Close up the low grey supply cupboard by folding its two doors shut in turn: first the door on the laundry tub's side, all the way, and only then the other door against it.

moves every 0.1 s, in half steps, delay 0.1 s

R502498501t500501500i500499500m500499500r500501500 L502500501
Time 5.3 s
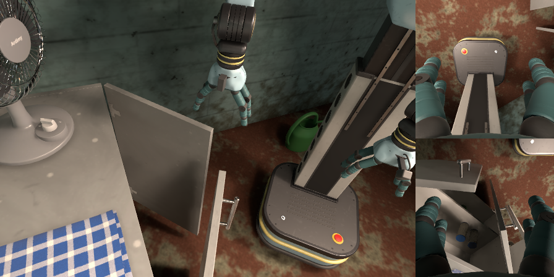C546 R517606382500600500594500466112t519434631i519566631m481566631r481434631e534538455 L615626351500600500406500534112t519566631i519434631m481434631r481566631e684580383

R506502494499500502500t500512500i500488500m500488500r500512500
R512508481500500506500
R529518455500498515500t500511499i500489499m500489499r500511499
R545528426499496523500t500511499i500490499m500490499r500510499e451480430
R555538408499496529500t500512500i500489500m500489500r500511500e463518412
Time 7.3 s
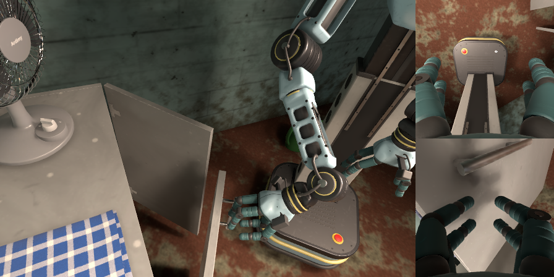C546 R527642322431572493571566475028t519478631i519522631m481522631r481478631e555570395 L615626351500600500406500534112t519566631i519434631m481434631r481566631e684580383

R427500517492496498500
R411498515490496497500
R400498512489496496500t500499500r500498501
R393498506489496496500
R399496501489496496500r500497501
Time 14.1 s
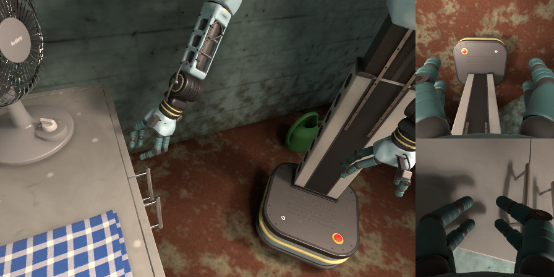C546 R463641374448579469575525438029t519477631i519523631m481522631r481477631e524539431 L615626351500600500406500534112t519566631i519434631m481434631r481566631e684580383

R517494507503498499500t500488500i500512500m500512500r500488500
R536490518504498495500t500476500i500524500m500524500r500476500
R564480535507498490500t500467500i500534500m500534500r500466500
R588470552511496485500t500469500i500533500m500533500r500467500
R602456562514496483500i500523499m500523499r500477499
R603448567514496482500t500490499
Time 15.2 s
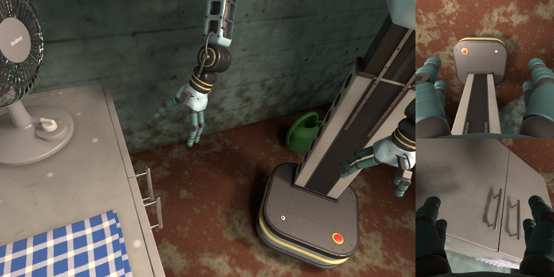C546 R488630389460589476580521444112t519434631i519566631m481566631r481434631e520514439 L615626351500600500406500534112t519566631i519434631m481434631r481566631e684580383

hold
hold
hold
hold
hold
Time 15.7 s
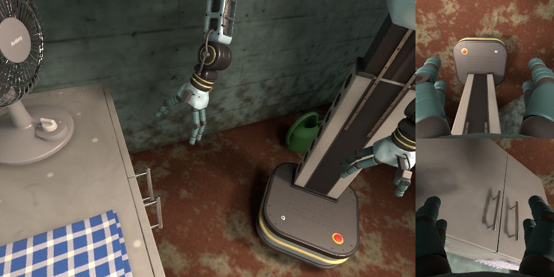C546 R488630389461589476580520444112t519434631i519566631m481566631r481434631e520514439 L615626351500600500406500534112t519566631i519434631m481434631r481566631e684580383

R502498501
hold
hold
hold
hold
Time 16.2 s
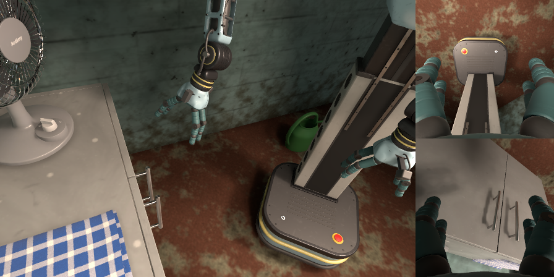C546 R488630389461589476580520444112t519434631i519566631m481566631r481434631e520514439 L615626351500600500406500534112t519566631i519434631m481434631r481566631e684580383

done
